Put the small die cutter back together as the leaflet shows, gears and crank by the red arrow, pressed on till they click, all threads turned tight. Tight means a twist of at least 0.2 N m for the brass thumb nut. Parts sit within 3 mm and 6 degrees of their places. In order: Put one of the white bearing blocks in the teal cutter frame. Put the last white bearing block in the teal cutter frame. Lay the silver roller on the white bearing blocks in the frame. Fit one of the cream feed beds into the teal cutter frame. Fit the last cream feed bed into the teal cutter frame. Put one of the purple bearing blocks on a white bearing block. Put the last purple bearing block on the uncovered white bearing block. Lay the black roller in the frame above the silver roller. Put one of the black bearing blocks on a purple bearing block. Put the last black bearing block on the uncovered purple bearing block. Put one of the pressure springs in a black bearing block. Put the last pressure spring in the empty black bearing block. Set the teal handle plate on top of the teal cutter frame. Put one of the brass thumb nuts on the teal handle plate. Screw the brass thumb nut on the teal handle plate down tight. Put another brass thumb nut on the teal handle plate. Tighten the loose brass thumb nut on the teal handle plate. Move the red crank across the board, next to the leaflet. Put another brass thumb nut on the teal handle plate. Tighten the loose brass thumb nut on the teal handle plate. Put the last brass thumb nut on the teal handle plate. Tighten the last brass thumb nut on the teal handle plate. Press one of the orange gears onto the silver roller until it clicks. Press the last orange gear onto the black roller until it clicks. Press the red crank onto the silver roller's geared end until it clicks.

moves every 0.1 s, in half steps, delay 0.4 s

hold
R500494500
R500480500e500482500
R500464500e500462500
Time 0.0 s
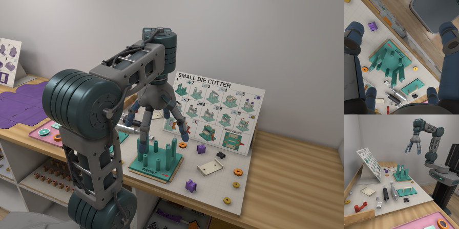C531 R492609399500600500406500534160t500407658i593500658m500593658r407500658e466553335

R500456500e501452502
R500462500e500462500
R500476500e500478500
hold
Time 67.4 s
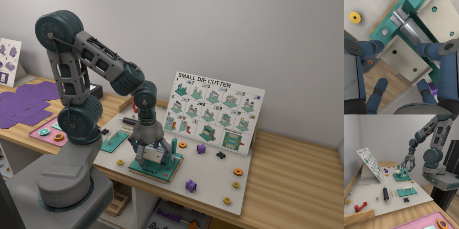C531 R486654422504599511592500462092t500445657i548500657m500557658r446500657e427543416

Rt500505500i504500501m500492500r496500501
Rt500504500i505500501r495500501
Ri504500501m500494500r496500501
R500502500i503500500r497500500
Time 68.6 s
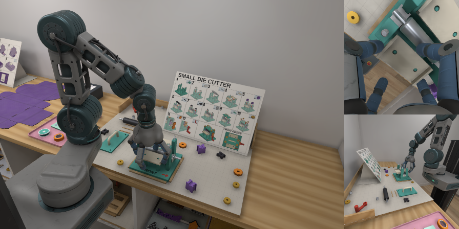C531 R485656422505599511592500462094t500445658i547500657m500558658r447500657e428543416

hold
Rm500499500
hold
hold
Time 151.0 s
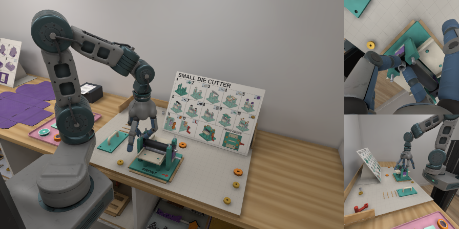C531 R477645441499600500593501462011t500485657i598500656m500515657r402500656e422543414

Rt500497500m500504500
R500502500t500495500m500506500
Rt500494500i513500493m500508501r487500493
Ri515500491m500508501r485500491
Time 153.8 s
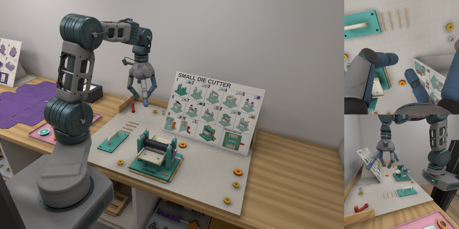C531 R471629498501600498596500527024t500479657i623500639m500522657r377500639e433548437

R506596591502454499500
R509606577502456499500
R510608566502460499500
R523590545502468499500
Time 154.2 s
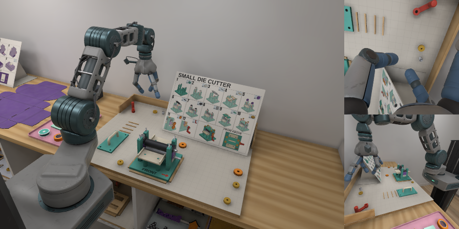C531 R473637524502600497583500556025t500478657i624500638m500522657r377500638e443561458

R548558515503480500500
R569528490503490500500
R579512476
R570506474
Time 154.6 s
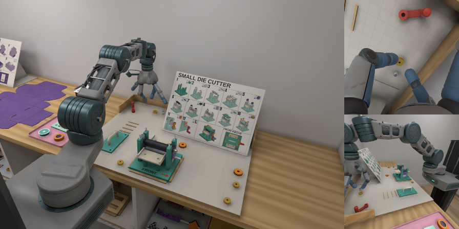C531 R474658539503600497563501578025t500478657i624500638m500522657r377500638e448580472

R558504478
R540502484
hold
hold
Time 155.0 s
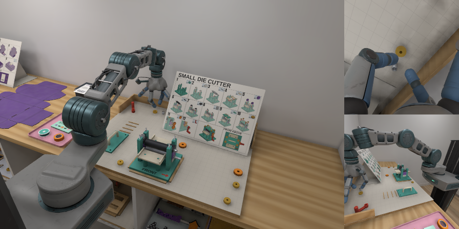C531 R488664537503600497557500582025t500478657i624500638m500522657r377500638e457587473

hold
R500500500
R502502499
R500516500
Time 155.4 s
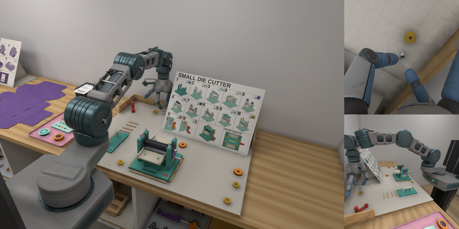C531 R495664534503600498557500582025t500478657i624500638m500522657r377500638e462587471

R500532500
R500536500
R501530502
R500524500
R500520500
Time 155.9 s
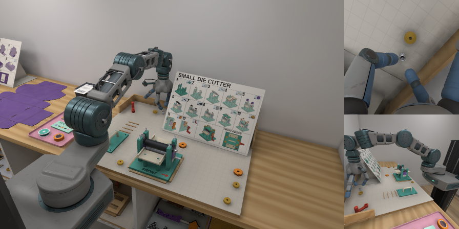C531 R495665534503600498557500582025t500478657i624500638m500522657r377500638e462587472

R500512500
hold
hold
Rt500505500m500495500
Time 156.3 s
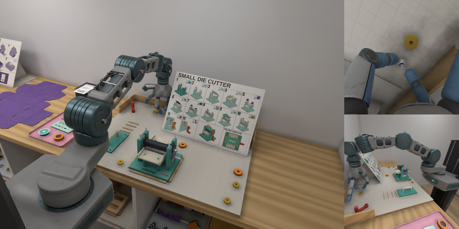C531 R495672534503600498557500582025t500478657i624500638m500522657r377500638e462590472

Rm500490500
Rt500505500m500496500
Rt500505500m500495500
Rt500502499i500500501m500498499
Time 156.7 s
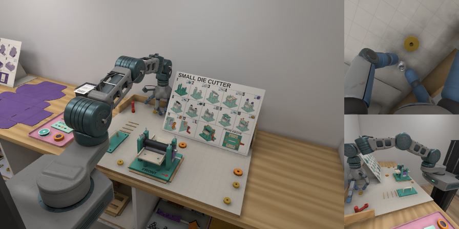C531 R495673534503600498557500582025t500479657i624500638m500522657r377500638e462591473

Rt500504498i496500503m500492497r503500503
R500498500t500505497i493500506m500490495r507500506
R500486500
R498472501t500506497i493500505r507500505
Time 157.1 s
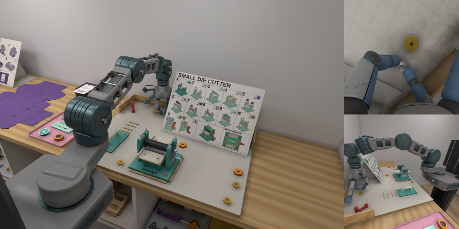C531 R495673534503600498557500582012t500485658i624500638m500516658r377500638e462591472

R486456505i493500505r507500505
R471448511i493500505r507500505
R446462521i493500505r507500505
R431482527i493500505r507500505
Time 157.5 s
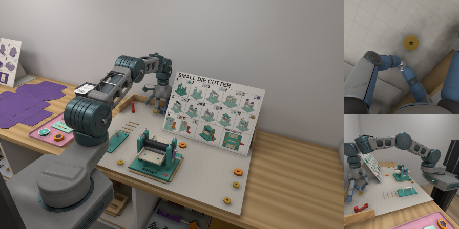C531 R495672534503600498557500582010t500485657i618500643m500514657r382500644e462590472

R433496526i493500504r507500504
R450498519i493500504r507500504
R473498510i492500504r506500503
Ri493500504r506500503
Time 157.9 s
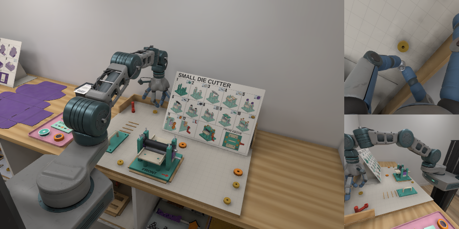C531 R487663537503600498557500582010t500485657i610500649m500514657r391500649e459587473

hold
hold
hold
R500476500500506500500
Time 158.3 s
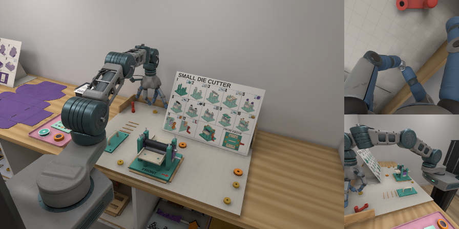C531 R478663541503600498557500582010t500485657i601500654m500514657r398500654e452587475

R502450499500514500500
R503432493500520500500
R504430485500522500500
R504430482500524500500
